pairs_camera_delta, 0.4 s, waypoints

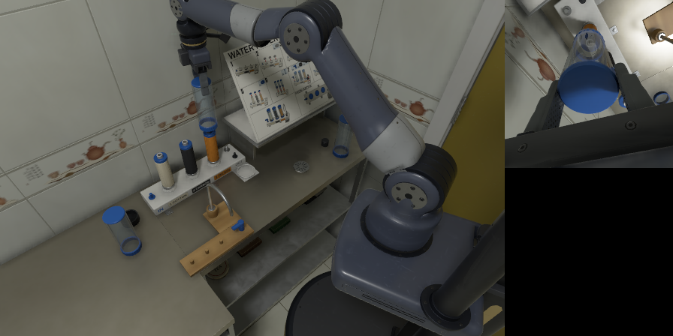R -148 -239 934, 3 70 71, 41 64 -65, 57. Base. Camera 1614, -3 -71 -71

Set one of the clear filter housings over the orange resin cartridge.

position x=+4 y=+74 z=+72 grip=-13
